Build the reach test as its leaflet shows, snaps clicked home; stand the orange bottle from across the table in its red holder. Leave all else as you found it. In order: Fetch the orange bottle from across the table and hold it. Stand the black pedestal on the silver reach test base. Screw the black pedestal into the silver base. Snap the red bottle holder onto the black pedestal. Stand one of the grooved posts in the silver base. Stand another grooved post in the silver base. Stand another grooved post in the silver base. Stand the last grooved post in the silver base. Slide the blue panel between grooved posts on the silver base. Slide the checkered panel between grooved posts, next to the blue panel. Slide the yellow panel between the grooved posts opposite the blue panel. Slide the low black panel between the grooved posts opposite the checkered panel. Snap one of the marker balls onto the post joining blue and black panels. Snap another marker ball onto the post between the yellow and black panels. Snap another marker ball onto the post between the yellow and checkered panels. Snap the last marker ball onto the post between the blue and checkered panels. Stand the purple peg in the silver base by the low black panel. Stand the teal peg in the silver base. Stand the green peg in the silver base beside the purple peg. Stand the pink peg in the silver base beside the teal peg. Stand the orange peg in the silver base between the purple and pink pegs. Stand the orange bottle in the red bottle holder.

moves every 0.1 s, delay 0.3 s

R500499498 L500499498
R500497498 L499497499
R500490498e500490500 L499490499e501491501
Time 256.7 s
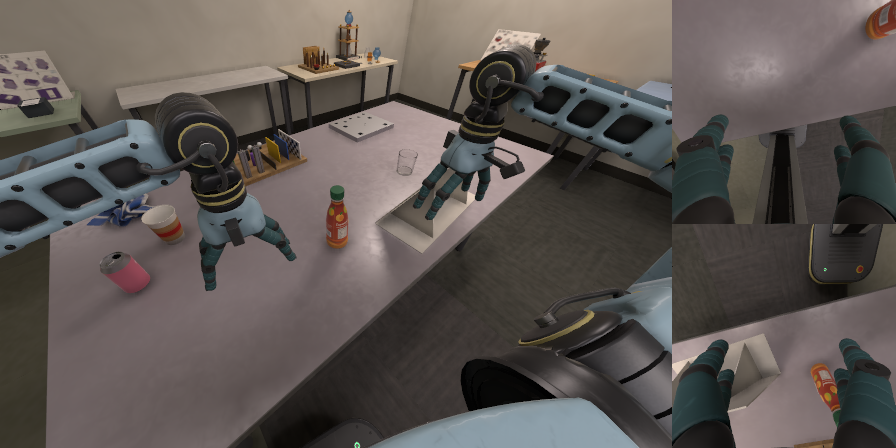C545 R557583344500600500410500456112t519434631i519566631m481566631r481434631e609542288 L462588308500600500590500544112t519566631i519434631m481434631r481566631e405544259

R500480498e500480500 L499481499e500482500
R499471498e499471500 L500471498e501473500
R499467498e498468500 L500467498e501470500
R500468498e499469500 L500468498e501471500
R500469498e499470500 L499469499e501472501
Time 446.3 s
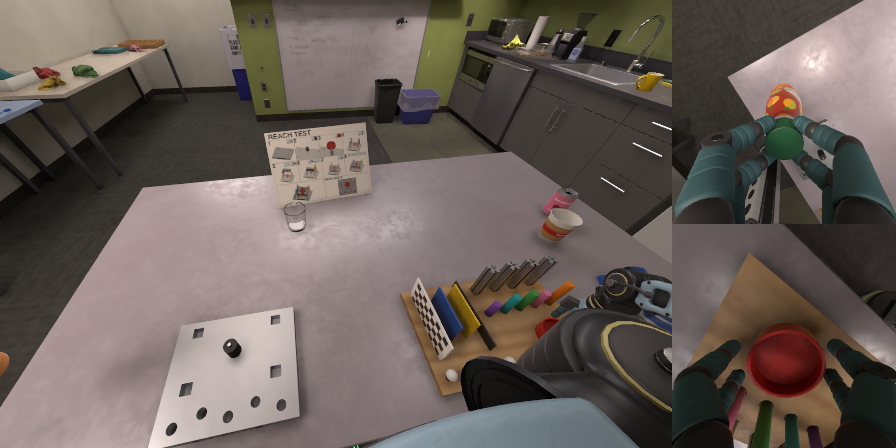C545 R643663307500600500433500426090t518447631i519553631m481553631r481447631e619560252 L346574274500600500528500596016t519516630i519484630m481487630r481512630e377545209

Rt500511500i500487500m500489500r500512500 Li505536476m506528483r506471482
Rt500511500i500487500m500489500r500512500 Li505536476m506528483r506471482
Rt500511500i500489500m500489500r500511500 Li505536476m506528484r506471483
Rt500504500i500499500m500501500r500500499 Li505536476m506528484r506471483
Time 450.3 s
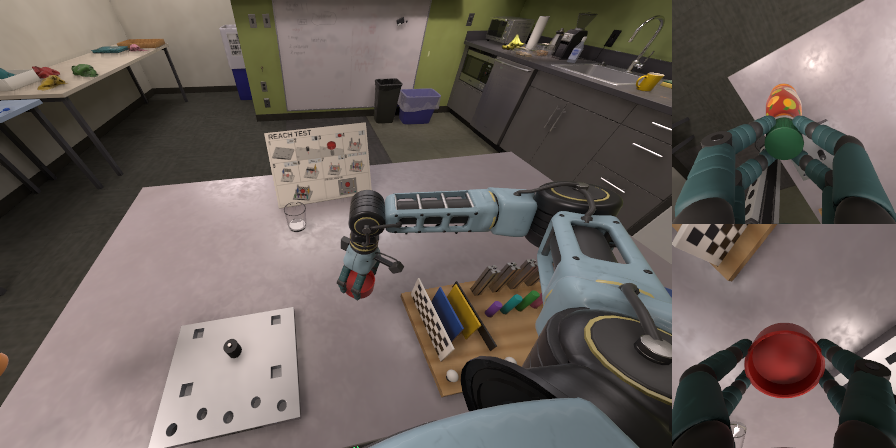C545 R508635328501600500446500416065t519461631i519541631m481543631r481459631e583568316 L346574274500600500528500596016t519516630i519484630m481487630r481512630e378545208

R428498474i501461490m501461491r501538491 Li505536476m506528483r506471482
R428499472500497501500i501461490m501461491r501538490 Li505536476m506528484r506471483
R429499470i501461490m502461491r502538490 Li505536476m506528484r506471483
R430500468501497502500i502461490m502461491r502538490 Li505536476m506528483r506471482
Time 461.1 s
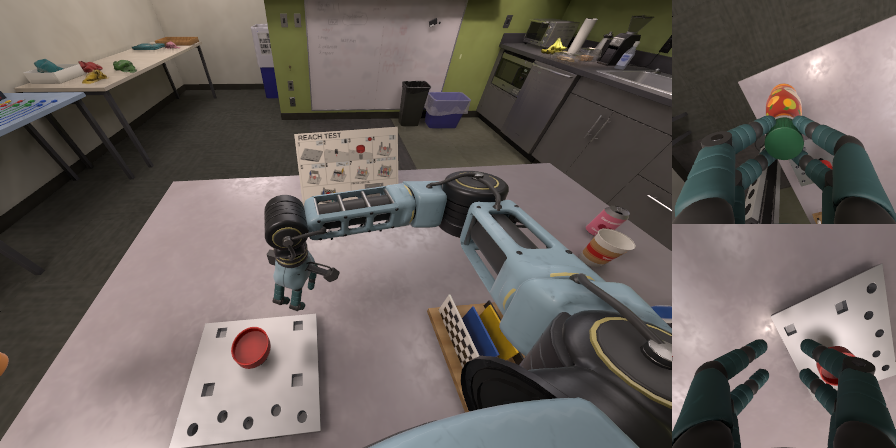C545 R481627316499600501468500405034t519475631i519525631m481525631r481475631e556570324 L346575274500600500528500596016t519516630i519484630m481487630r481512630e378545208

R576495516500493499500 Li505536476m506528483r506471482
R577495514500493499500 Li505536476m506528484r506471483
R577495513500494499500 Li505536476m506528484r506471483
R577495511500494499500 Li505536476m506528484r506471483
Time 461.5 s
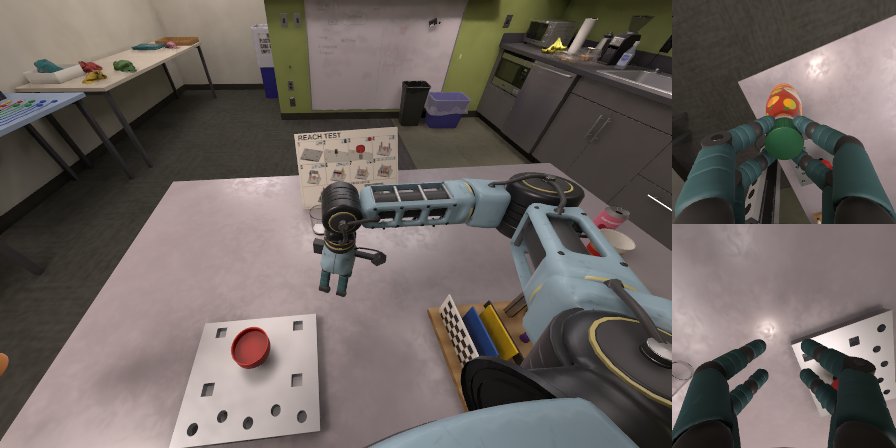C545 R503625323499600500475500403035t519474631i519525631m481526631r481474631e578567319 L346575274500600500528500596016t519516630i519484630m481487630r481512630e378545208

R577495509500494499500 Li505536476m506528483r506471482
R577495507500493499500 Li505536476m506528483r506471482
R578495506500493499500 Li505536476m506528484r506471483
R578495504500493499500 Li505536476m506528484r506471483
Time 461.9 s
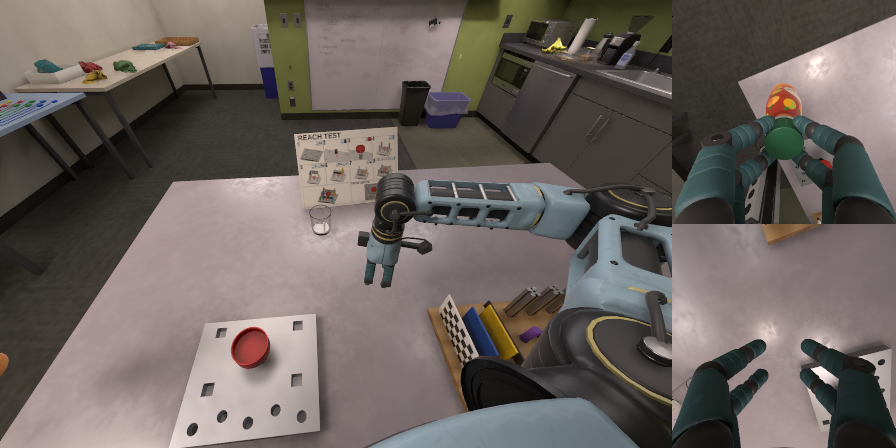C545 R529624328499600500482500402035t519474631i519525631m481526631r481474631e602562302 L346574274500600500528500596016t519516630i519484630m481487630r481512630e377545208

R578495502500494499500e528488442 Li505536476m506528484r506471483
R577495500500494499500 Li505536476m506528483r506471482
R577495498500494499500 Li505536476m506528483r506471482
R577495496500493499500 Li505536476m506528484r506471483
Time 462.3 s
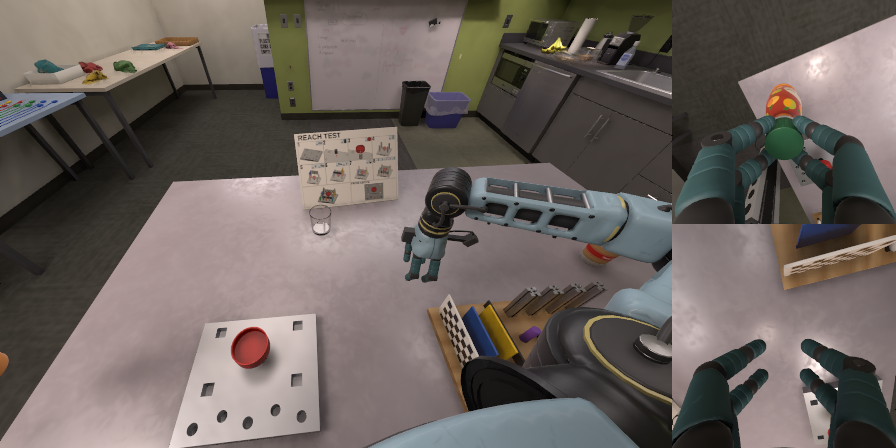C545 R552622330499600500490500401035t519474631i519525631m481526631r481474631e614557284 L346574274500600500528500596016t519516630i519484630m481487630r481512630e377545209

R577496494500493499500e509492449 Li505536476m506528484r506471483
R577496492500493499500e505494454 Li505536476m506528483r506471482
R576497491500494499500e503497458 Li505536476m506528483r506471482
R576499489500494499500 Li505536476m506528484r506471483
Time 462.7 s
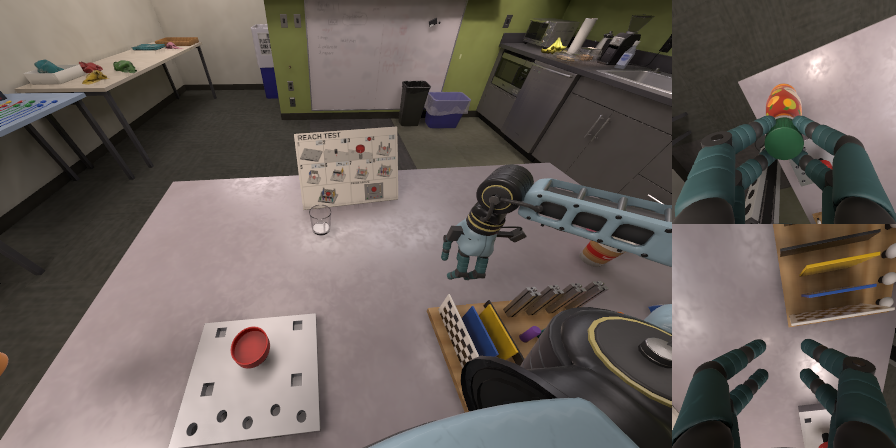C545 R572621330499600500496500400035t519474631i519525631m481526631r481474631e618555270 L346574274500600500528500596016t519516630i519484630m481487630r481512630e377545209

R575502488500494499500 Li505536476m506528484r506471483
R573507487500494499500 Li505536476m506528484r506471483
R565513487500494499500 Li505536476m506528483r506471482
R552520489 Li505536476m506528483r506471482
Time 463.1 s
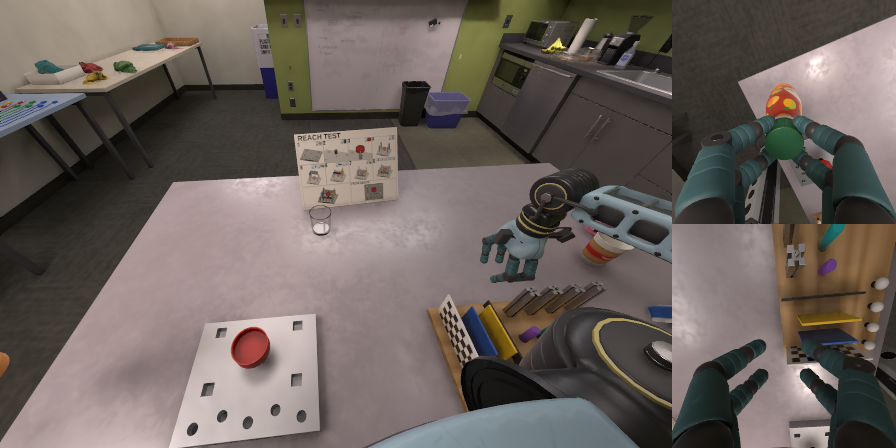C545 R596621327499600500502500400035t519474631i519525631m481526631r481474631e619554256 L346575274500600500528500596016t519516630i519484630m481487630r481512630e377545209

R536524492500497499500e500505496 Li505536476m506528484r506471483
R520523495e500504500 Li505536476m506528484r506471483
R509519497e500503502 Li505536476m506528484r506471483
R504513498e500501502 Li505536476m506528483r506471482
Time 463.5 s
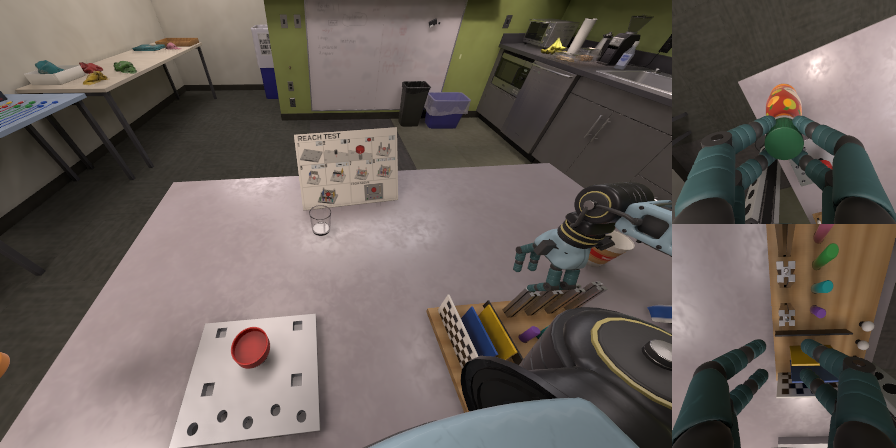C545 R614625324499600500508500400035t519474631i519525631m481526631r481474631e619552250 L346575274500600500528500596016t519516630i519484630m481487630r481512630e377545209

Re500500502 Li505536476m506528483r506471482
Li505536476m506528484r506471483
Li505536476m506528484r506471483
Li505536476m506528483r506471482
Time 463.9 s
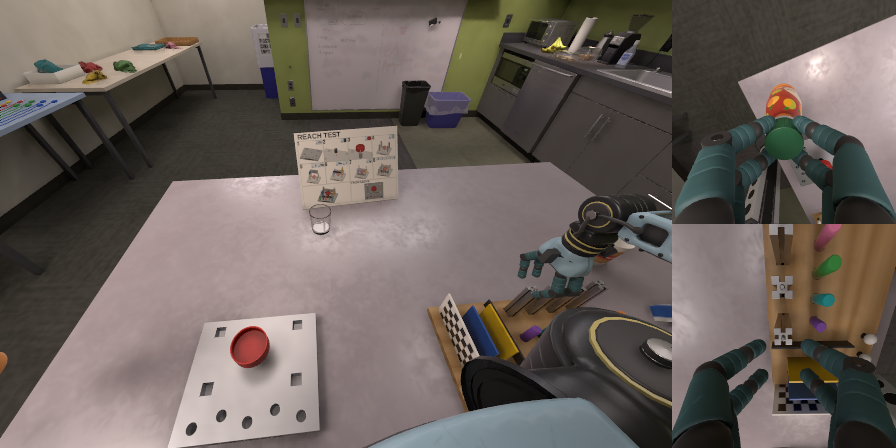C545 R618629323500600500509500400035t519474631i519525631m481526631r481474631e619552250 L346573274500600500528500596016t519516630i519484630m481487630r481512630e377545209

Li505536476m506528483r506471482
Li505536476m506528484r506471483
Li505536476m506528484r506471483
Li505536475m506528483r506471482
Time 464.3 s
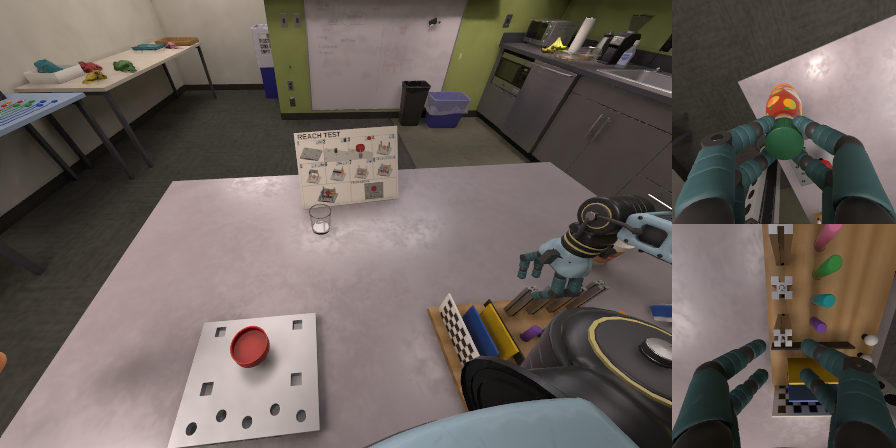C545 R618630323500600500509500400035t519474631i519525631m481526631r481474631e619552250 L346573274500600500528500596016t519516630i519484630m481487630r481512630e377545209

R500500499 Li505536476m506528483r506471482
R500501499 Li505536476m506528484r506471483
Li505536476m506528484r506471483
R500501499 Li505536475m506528483r506471482
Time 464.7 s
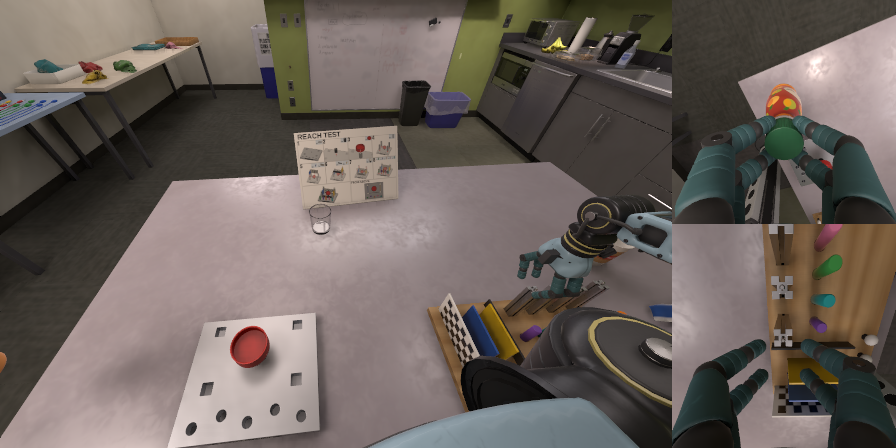C545 R618630323500600500509500400035t519474631i519525631m481526631r481474631e619552250 L346573274500600500528500596016t519516630i519484630m481487630r481512630e377545209

Li505536476m506528483r506471482
Li505536476m506528484r506471483
Li505536476m506528484r506471483
Li505536475m506528483r506471482
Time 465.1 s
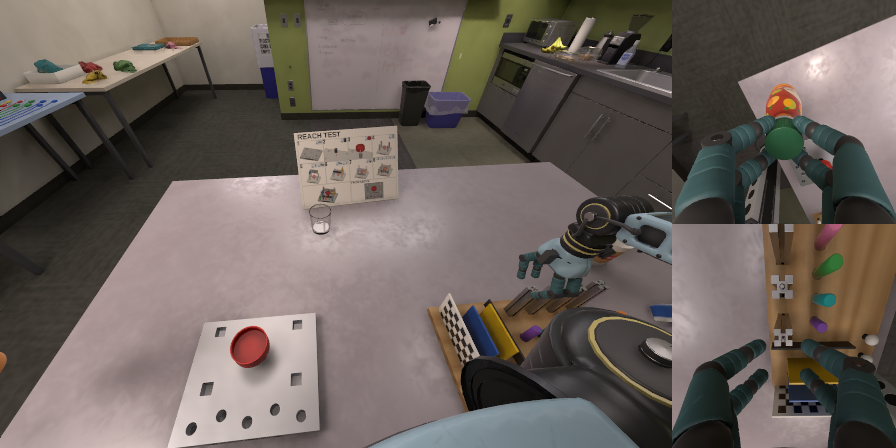C545 R618630323500600500509500400035t519474631i519525631m481526631r481474631e619552250 L346573274500600500528500596016t519516630i519484630m481487630r481512630e377545209

R501501499 Li505536476m506528483r506471482
R500507499 Li505536476m506528483r506471482
R500516499 Li505536476m506528484r506471483
R499527499 Li505536476m506528484r506471483
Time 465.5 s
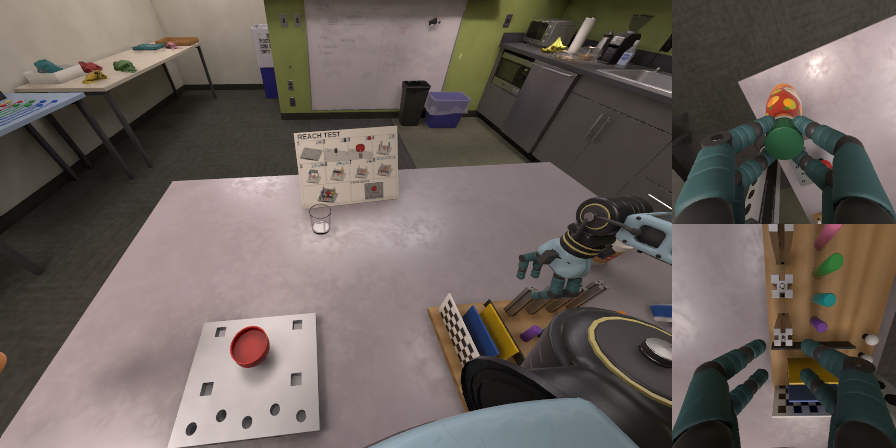C545 R618630323500600500509500400035t519474631i519525631m481526631r481474631e619552250 L346573274500600500528500596016t519516630i519484630m481487630r481512630e377545209

R500535499 Li505536475m506528483r506471482
R500536499 Li505536475m506528483r506471482
R501533499501499500500e501507511 Li505536476m506528484r506471483
R501526499 Li505536476m506528484r506471483
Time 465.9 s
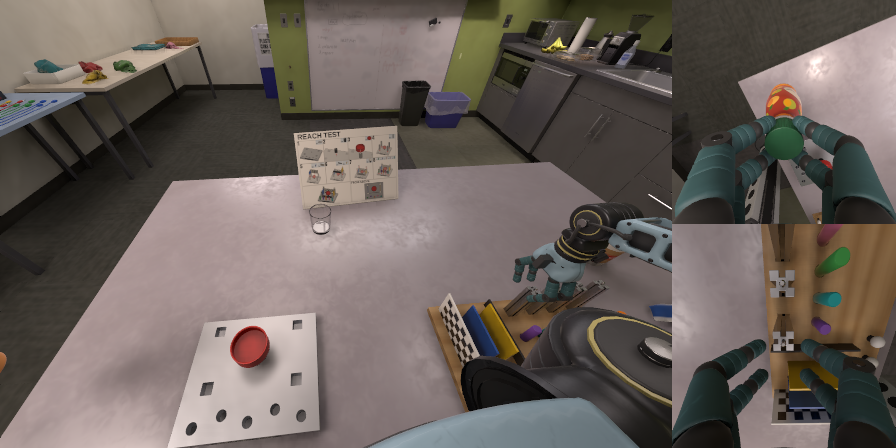C545 R617637323500600500509500400035t519474631i519525631m481526631r481474631e619553253 L346573274500600500528500596016t519516630i519484630m481487630r481512630e377545209

R501518499 Li505536476m506528483r506471482
Li505536475m506528483r506471482
R500505499 Li505536475m506528483r506471482
Li505536476m506528484r506471483
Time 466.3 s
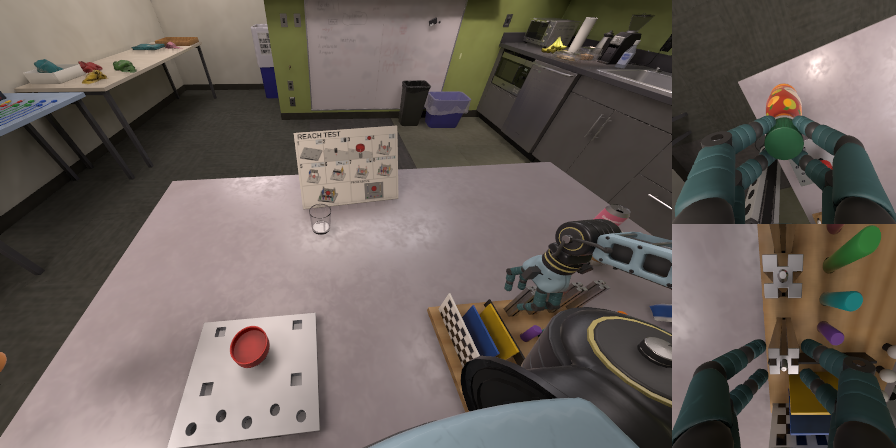C545 R617645323500600500510500400035t519474631i519525631m481526631r481474631e619554255 L346573274500600500528500596016t519516630i519484630m481487630r481512630e377545209

Li505536476m506528484r506471483
Li505536476m506528483r506471482
Li505536475m506528483r506471482
Rt500506500i500494500m500494500r500506500 Li505536475m506528483r506471482
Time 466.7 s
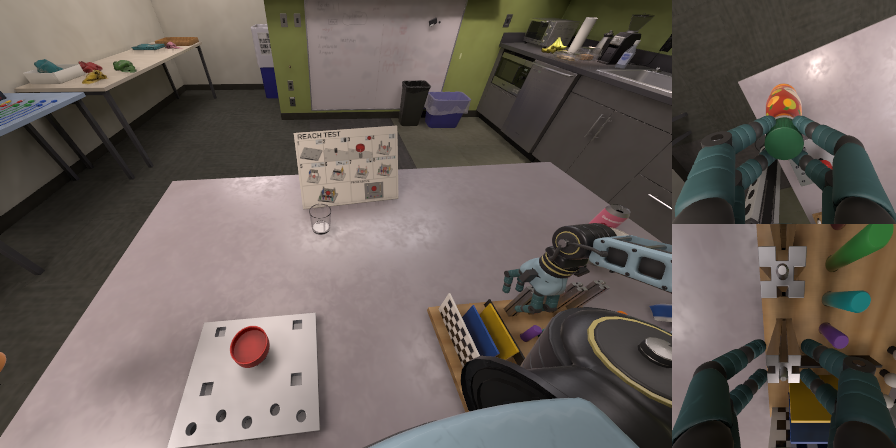C545 R617647323500600500510500400035t519474631i519525631m481526631r481474631e619554256 L346573274500600500528500596016t519516630i519484630m481487630r481512630e377545209

Rt500502500i500498500m500498500r500502500 Li505536476m506528484r506471483
Rt500505499i500491498m500491498r500509498 Li505536476m506528484r506471483
Rt500505500i500495500m500495500r500505500 Li505536475m506528483r506471482
Rt500504500m500495500 Li505536475m506528483r506471482
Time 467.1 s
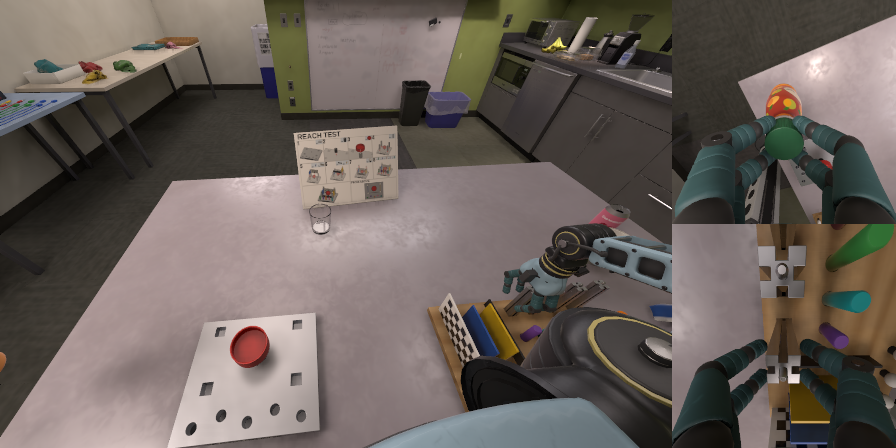C545 R617647323500600500510500400030t519477631i519523631m481523631r481476631e619554256 L346573274500600500528500596016t519516630i519484630m481487630r481512630e377545209

Rt500504501i500497501m500497501r500503501 Li505536475m506528483r506471482
Rt500501500i500498500m500498500r500502500 Li505536476m506528484r506471483
Rt500505498i500492497m500493497r500507497 Li505536476m506528484r506471483
Rt500508496i500486494m500488495r500511495 Li505536475m506528483r506471482
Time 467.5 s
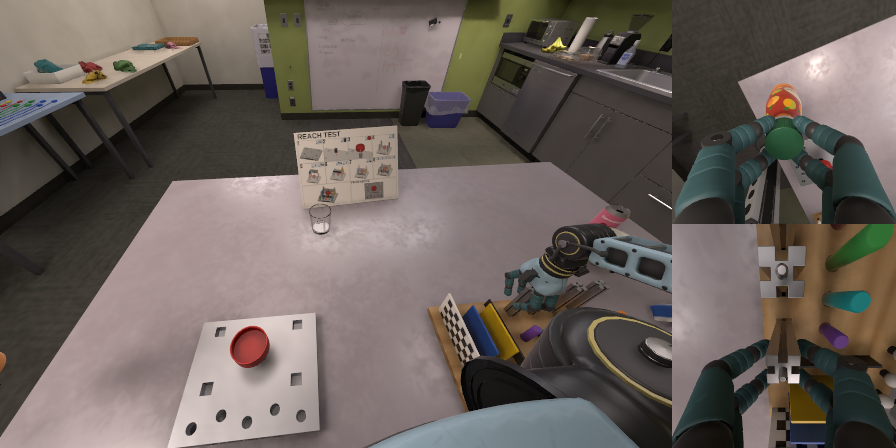C545 R617647323500600500510500400022t519481631i519519631m481518631r481482631e619554256 L346573274500600500528500596016t519516630i519484630m481487630r481512630e377545209

Rt500508497r500511496 Li505536475m506528483r506471482
R501498499t500509497i500485495m500491497r500509497 Li505536475m506528483r506471482
R501490499 Li505536476m506528484r506471483
R500479499t500510497i500485495 Li505536476m506528484r506471483
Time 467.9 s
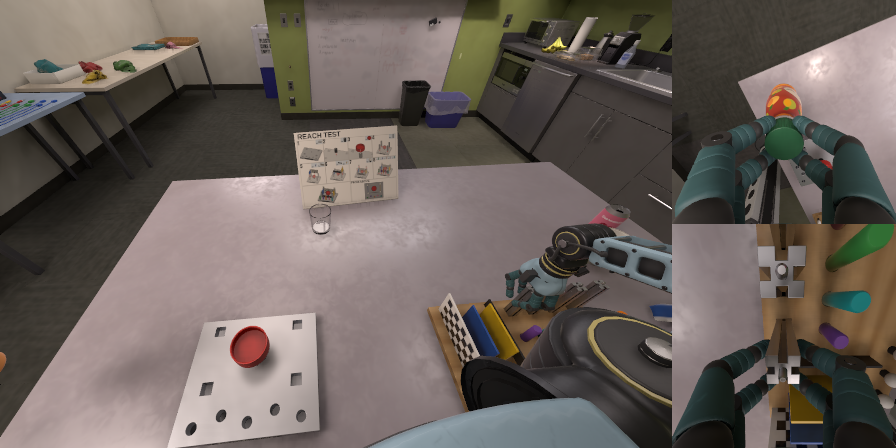C545 R617647323500600500510500400018t519482630i519517630m481509628r481490628e619554256 L346573274500600500528500596016t519516630i519484630m481487630r481512630e377545209

R496466500500498500500i500485494m500496498 Li505536475m506528483r506471482
R490457502500495500500i500484494r500505498e499494490 Li505536475m506528483r506471482
R476454507500489500500t500511496i500482492m500494497r500506497e499496494 Li505536475m506528483r506471482
R462457511500483500500t500512496i500481492m500493497r500508497e500499502 Li505536476m506528484r506471483
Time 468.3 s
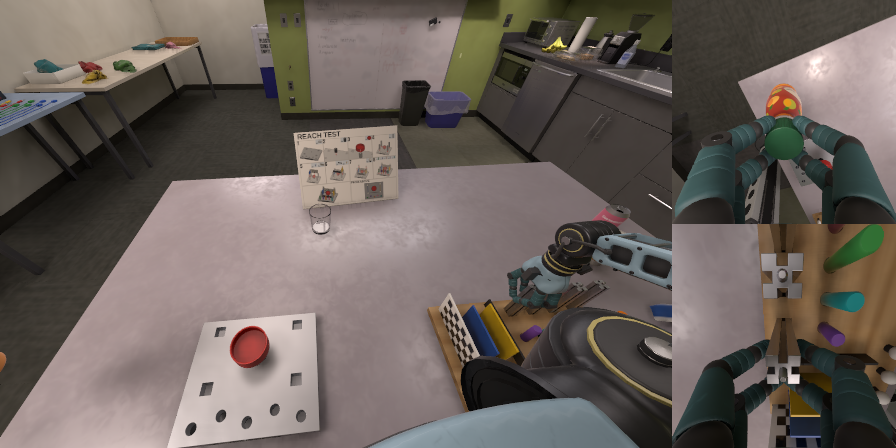C545 R617644323500600500510501401018t519483630i519517631m481506627r481493627e619554255 L346573274500600500528500596016t519516630i519484630m481487630r481512630e377545209

R452465513500477500500e500501513 Li505536476m506528484r506471483
R446473514500475500500e501502518 Li505536475m506528483r506471482
R444480513500473500500 Li505536475m506528483r506471482
R442485512500473500500 Li505536476m506528483r506471483
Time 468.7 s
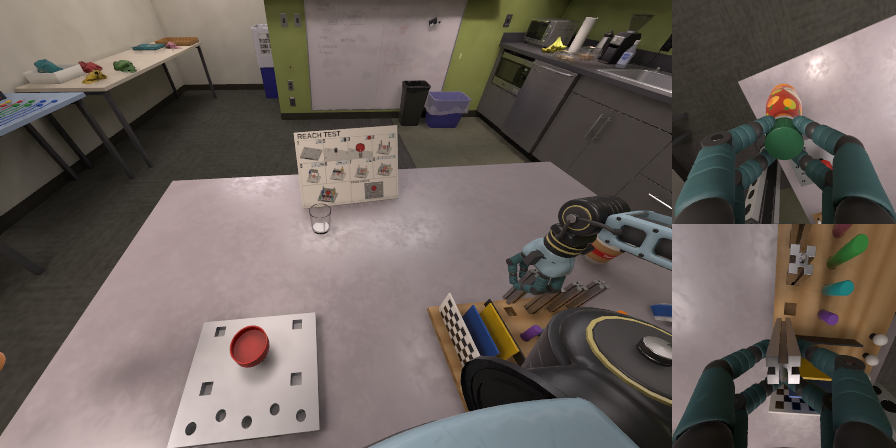C545 R608629326500600501525501403018t519483630i519517631m481506627r481494627e619552253 L346573274500600500528500596016t519516630i519484630m481487630r481512630e377545210

R442490511500473500500 Li505536476m506528484r506471483
R442492510500473501500 Li505536475m506528483r506471482
R441495508500474501500 Li505536475m506528483r506471482
R441495507500474501500 Li505536476m506528483r506471483
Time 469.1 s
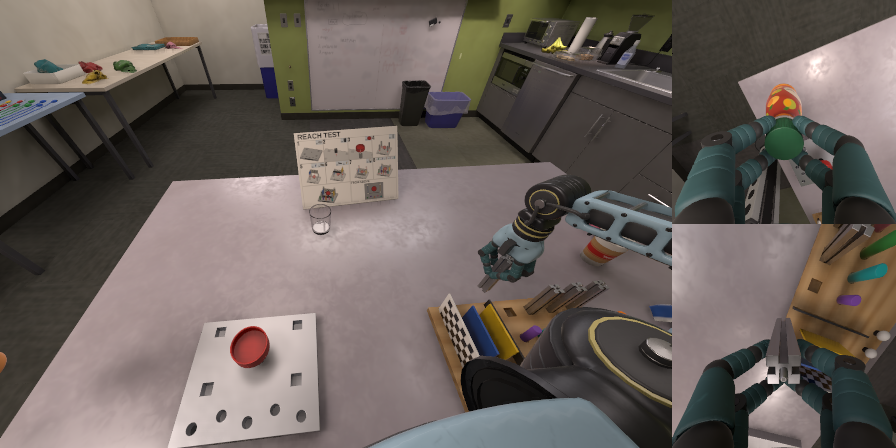C545 R590624330501600500551500414018t519483630i519517631m481506627r481494627e619553261 L346574274500600500528500596016t519516630i519484630m481487630r481512630e377545209

R441496505500474501500 Li505536476m506528483r506471483
R441496504500473501500 Li505536475m506528483r506471482
R441497502500473501500 Li505536475m506528483r506471482
R441497500500473500500 Li505536476m506528484r506471483
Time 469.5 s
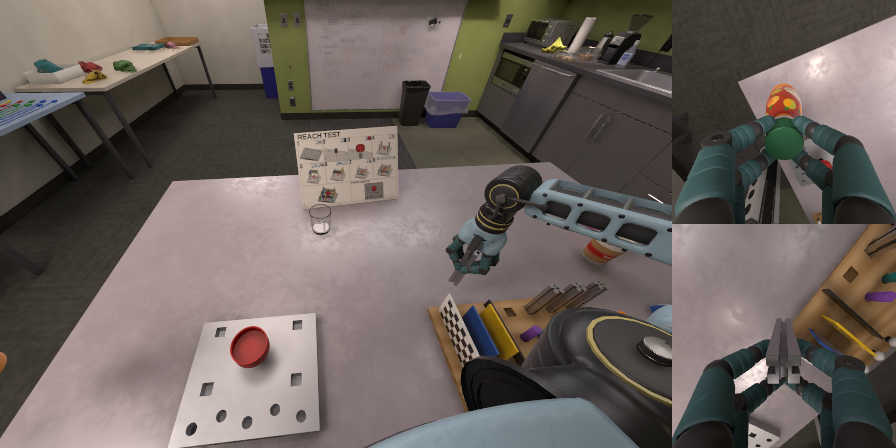C545 R574623333500600500570500429018t519483630i519517631m481506627r481494627e618554269 L346574274500600500528500596016t519516630i519484630m481487630r481512630e377545209

R441497498500473500500 Li505536476m506528483r506471483
R441496497501474500500 Li505536476m506528483r506471483
R442496496501474501500 Li505536475m506528483r506471482
R442496494500474501500 Li505536475m506528483r506471482
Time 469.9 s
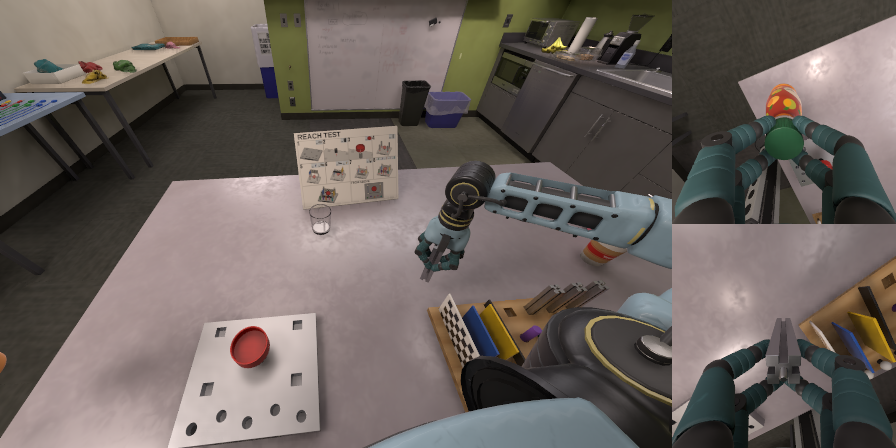C545 R556622334500600500588500452018t519483630i519517631m481506627r481494627e614557282 L346573274500600500528500596016t519516630i519484630m481487630r481512630e377545209

R442496492500473501500 Li505536476m506528483r506471483
R442497490500473501500e463508542 Li505536476m506528483r506471483
R442496489500473501500 Li505536475m506528483r506471482
R443496487500474501500 Li505536475m506528483r506471482
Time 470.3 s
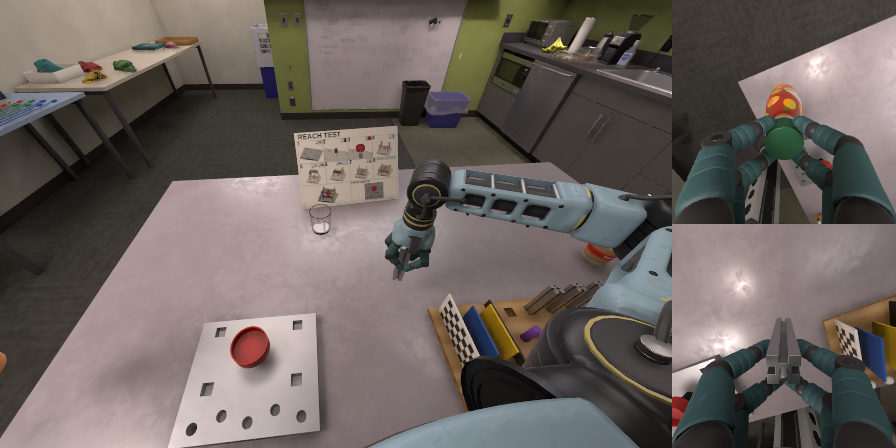C545 R535621332501600500598499482018t519483630i519517631m481506627r481494627e604561299 L346573274500600500528500596016t519516630i519484630m481487630r481512630e377545209

R443496485501474501500 Li505536476m506528483r506471483
R444496484501474501500 Li505536476m506528483r506471483
R444496482501473501500 Li505536475m506528483r506471482
R445496480500473500500 Li505536475m506528483r506471482
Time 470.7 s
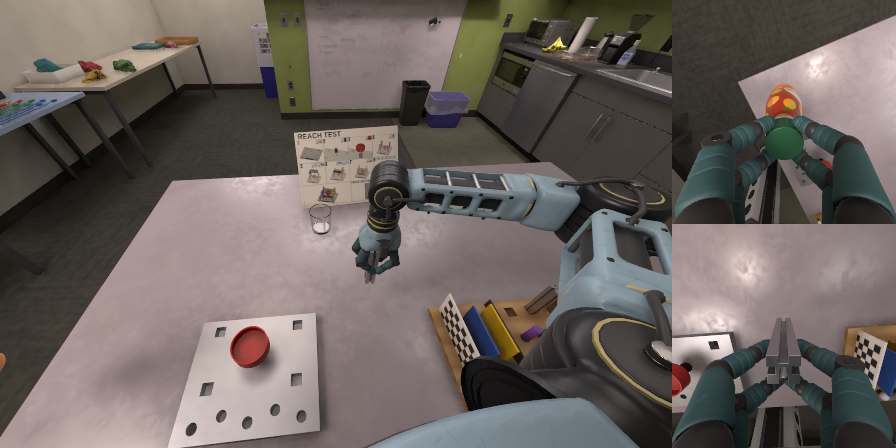C545 R517620329500600500599500510018t519483630i519517631m481506627r481494627e592563311 L346573274500600500528500596016t519516630i519484630m481487630r481512630e378545209

R445496478500473501500 Li505536476m506528483r506471483
R446497476500474501500e445501519 Li505536476m506528483r506471483
R447497475500474501500 Li505536476m506528483r506471483
R448496473500474501500 Li505536475m506528483r506471482
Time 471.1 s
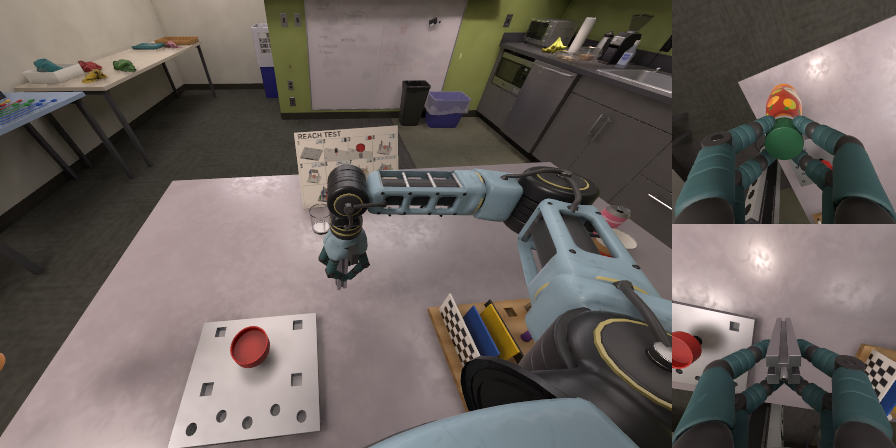C545 R502619324501600500594499535018t519483630i519517631m481506627r481494627e581564318 L346573274500600500528500596016t519516630i519484630m481487630r481512630e378545209

R449496472500473501500 Li505536475m506528483r506471482
R449496470500473501500 Li505536476m506528483r506471483
R450496469500473501500 Li505536476m506528483r506471483
R450496468500474501500 Li505536476m506528483r506471483
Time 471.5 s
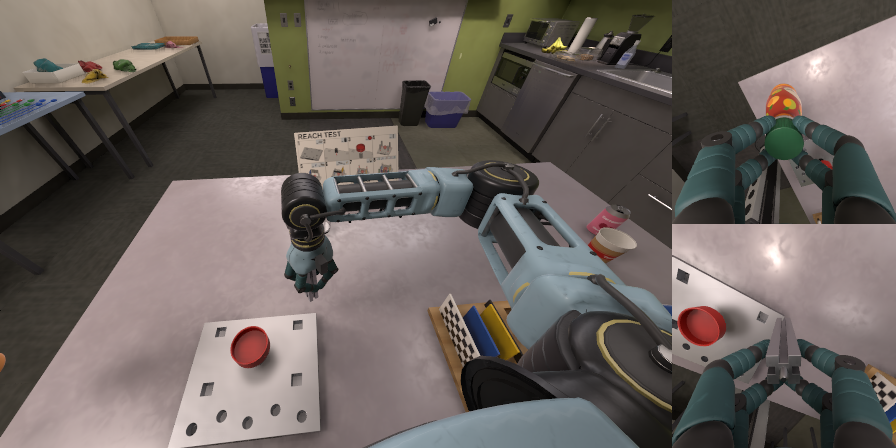C545 R483618316501600500578500562018t519483630i519517631m481506627r481494627e559565324 L346573274500600500528500596016t519516630i519484630m481487630r481512630e378545209

R452496467500474501500 Li505536475m506528483r506471482
R452496466501474501500 Li505536475m506528483r506471482
R454496464501473501500 Li505536476m506528483r506471483
R454497463500473501500 Li505536476m506528483r506471483
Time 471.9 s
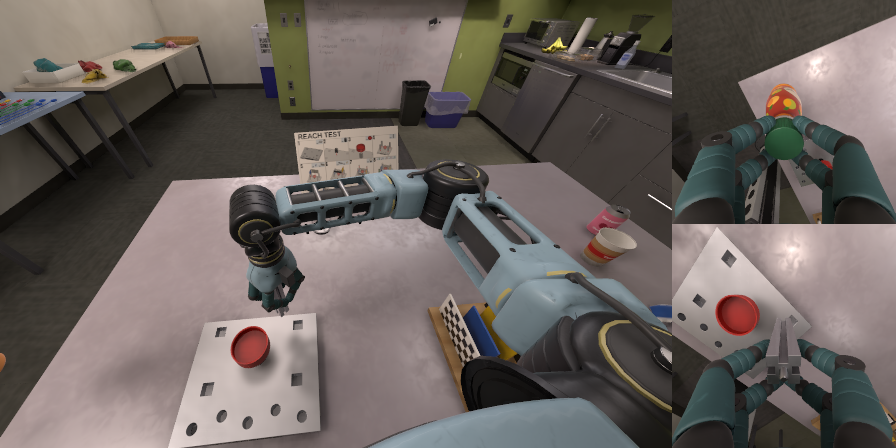C545 R469618308501600500560500580018t519483630i519517631m481506627r481494627e546565324 L346573274500600500528500596016t519516630i519484630m481487630r481512630e378545209

R455498462500473501500 Li505536476m506528483r506471483
R456500461500474501500 Li505536475m506528483r506471482
R457505461500474502500 Li505536475m506528483r506471482
R458513460500474502500 Li505536476m506528483r506471483
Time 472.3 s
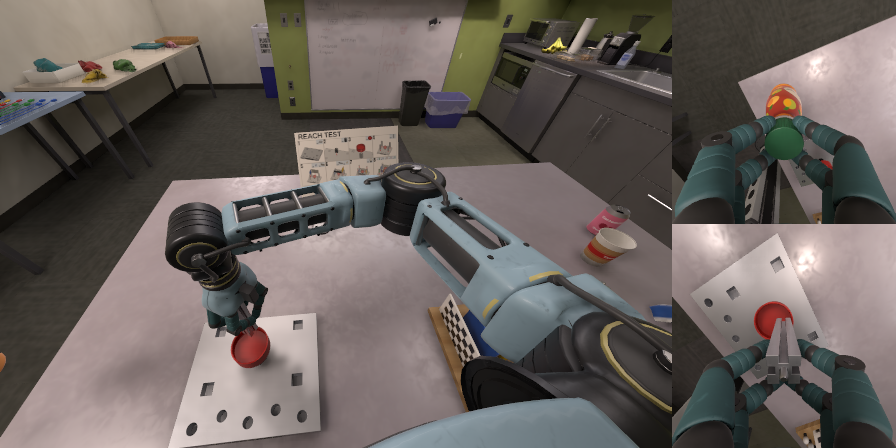C545 R452617295501600500532500595018t519483630i519517631m481506627r481494627e525564319 L347573274500600500528500596016t519516630i519484630m481487630r481512630e378545209

R462526462500476502500 Li505536476m506528483r506471483
R468538466500479501500 Li505536476m506528483r506471483
R478545476500484501500 Li505536475m506528483r506471482
R487546485 Li505536475m506528483r506471482
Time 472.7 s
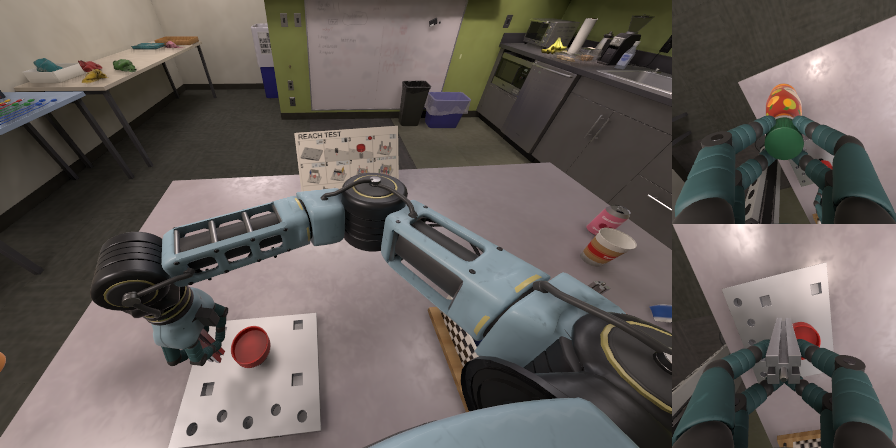C545 R441619285501600500508500600018t519483630i519517631m481506627r481494627e514564313 L347573274500600500528500596016t519516630i519484630m481487630r481512630e378545209

R494538493500495502500 Li505536476m506528483r506471483
R499528497 Li505536476m506528483r506471483
R501518499t500511496i500480491m500492496r500507496 Li505536476m506528483r506471483
R502511500 Li505536475m506528483r506471482
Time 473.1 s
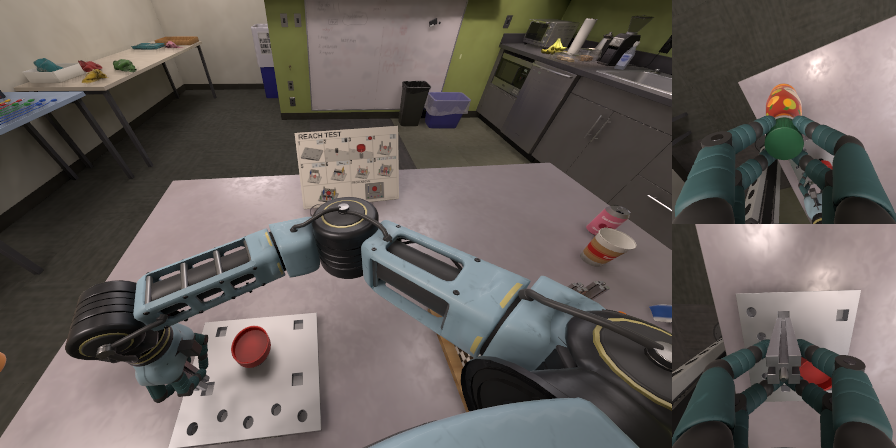C545 R433632277501600500492500600018t519483630i519517631m481506627r481494627e505569305 L347573274500600500528500596016t519516630i519484630m481487630r481512630e378545209

Li505536475m506528483r506471482
Li505536476m506528483r506471483
Li505536476m506528483r506471483
Li505536476m506528483r506471483
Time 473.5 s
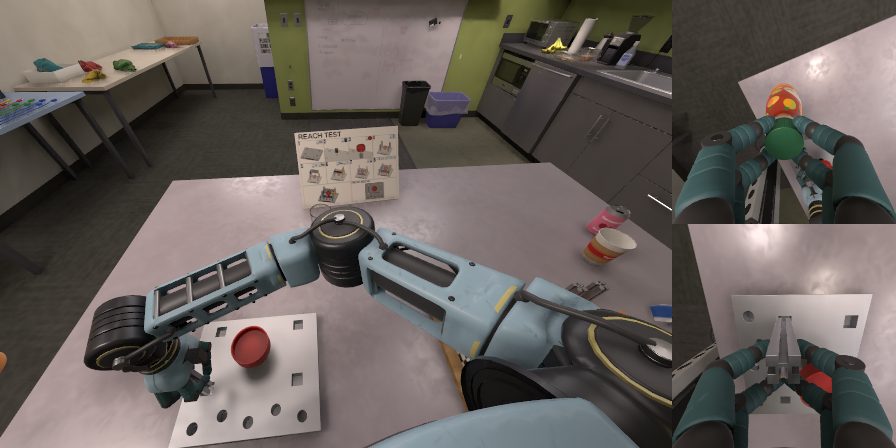C545 R432639277500600500490500600018t519483630i519516631m481506627r481494627e504573304 L347573274500600500528500596016t519516630i519484630m481487630r481512630e378545209

Li505536475m506528483r506471482
Li505536475m506528483r506471482
Li505536476m506528483r506471483
Li505536476m506528483r506471483
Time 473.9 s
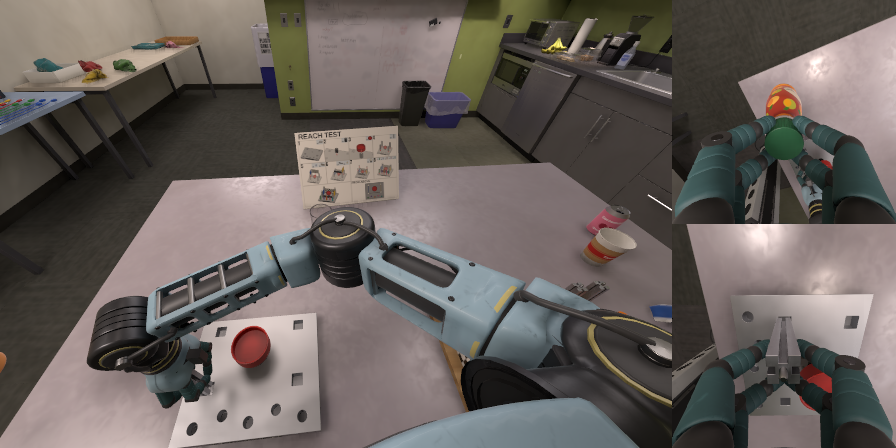C545 R433639277500600500491500600018t519483630i519516631m481506627r481494627e504573304 L347573274500600500528500596016t519516630i519484630m481487630r481512630e378545209

Li505536476m506528483r506471483
R503498500 Li505536475m506528483r506471482
Li505536475m506528483r506471482
Li505536476m506528483r506471483
Li505536476m506528483r506471483
Li505536476m506528483r506471483
Li505536475m506528483r506471482
Li505536475m506528483r506471482
R501499499 Li505536476m506528483r506471483
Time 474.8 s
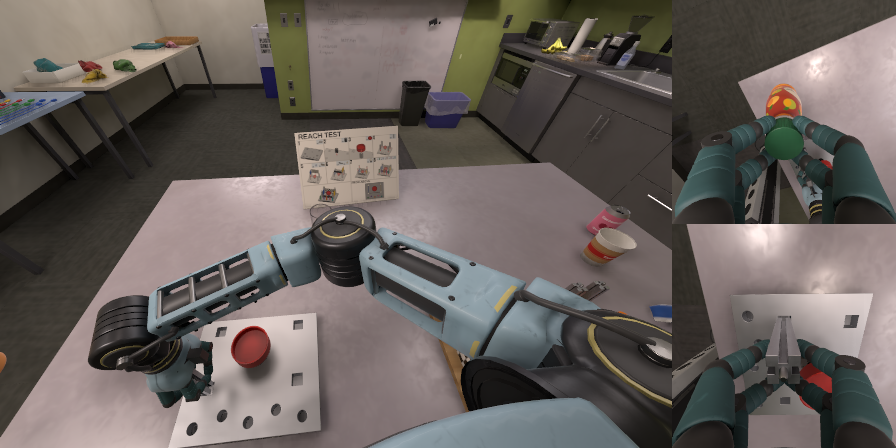C545 R433639277500600500491500600018t519483630i519516631m481506627r481494627e505573304 L347573274500600500528500596016t519516630i519484630m481487630r481512630e378545209

R501500500501500500500 Li505536476m506528483r506471483
R500502500 Li505536476m506528483r506471483
R501503500 Li505536475m506528483r506471482
R501504499 Li505536475m506528483r506471482
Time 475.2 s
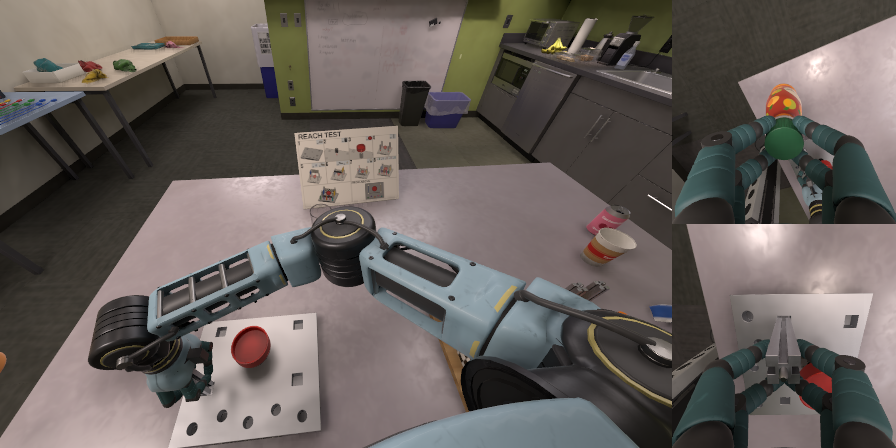C545 R433639277500600500491500600018t519483630i519516631m481506627r481494627e505573304 L347573274500600500528500596016t519516630i519484630m481487630r481512630e378545209

R502505499 Li505536476m506528483r506471483
R502506499 Li505536476m506528483r506471483
R502506500 Li505536476m506528483r506471483
R502506500 Li505536475m506528483r506471482
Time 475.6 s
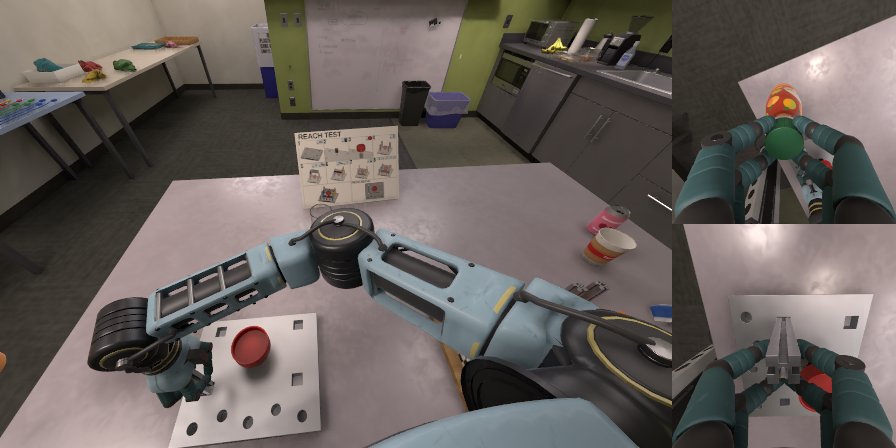C545 R432640277500600501491499600018t519483630i519516631m481506627r481494627e504574303 L347573274500600500528500596016t519516630i519484630m481487630r481512630e378545209

R502506500 Li505536475m506528483r506471482
R501506500 Li505536476m506528483r506471483
R501506500 Li505536476m506528483r506471483
R502506499 Li505536476m506528483r506471483
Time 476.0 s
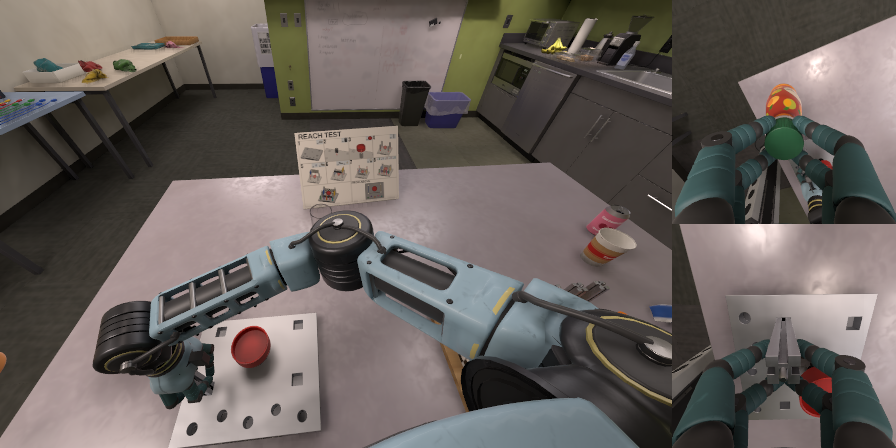C545 R432642277500600501491499600018t519483630i519516631m481506627r481494627e504574303 L347573274500600500528500596016t519516630i519484630m481487630r481512630e378545209

R502506499 Li505536476m506528483r506471483
R502506499 Li505536475m506528483r506471482
R502507499 Li505536475m506528483r506471482
R502505499 Li505536476m506528483r506471483
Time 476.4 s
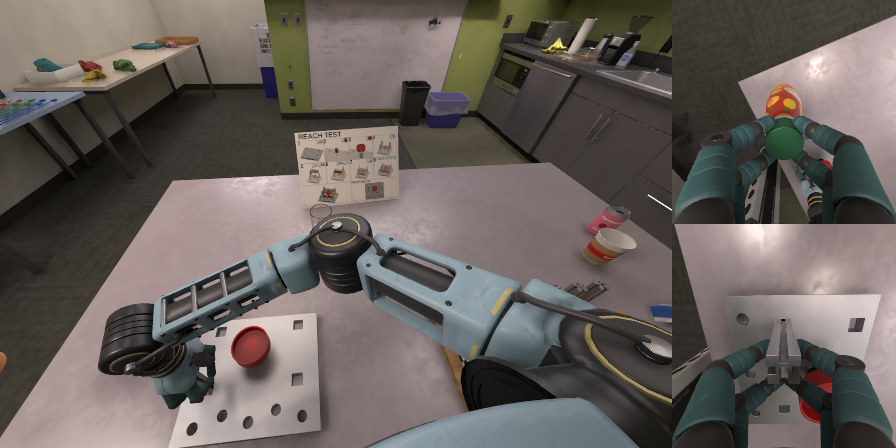C545 R432645277500600501491499600018t519483630i519516631m481506627r481494627e504576302 L347573274500600500528500596016t519516630i519484630m481487630r481512630e378545209

R502503500 Li505536476m506528483r506471483
Li505536476m506528483r506471483
Li505536476m506528483r506471483
R502499499 Li505536476m506528483r506471483
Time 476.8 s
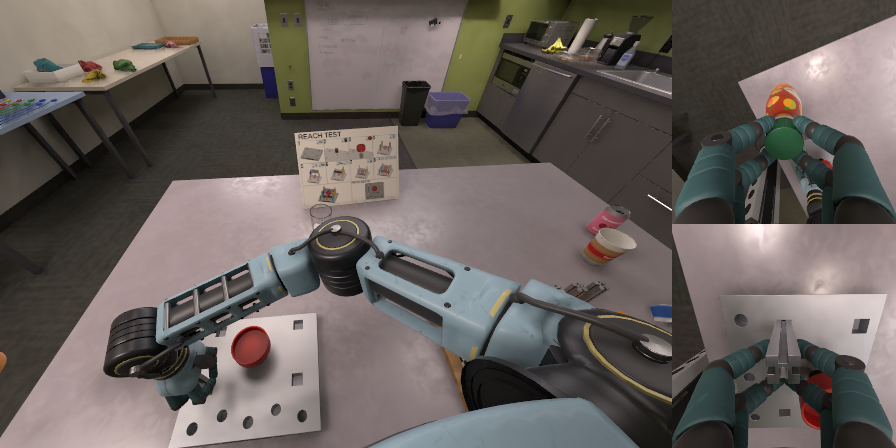C545 R432647277500600501491499600017t519483630i519516631m481506627r481494627e504577302 L347573274500600500528500596016t519516630i519484630m481487630r481512630e378545209

Li505536475m506528483r506471482
Li505536475m506528483r506471482
Li505536476m506528483r506471483
Li505536476m506528483r506471483
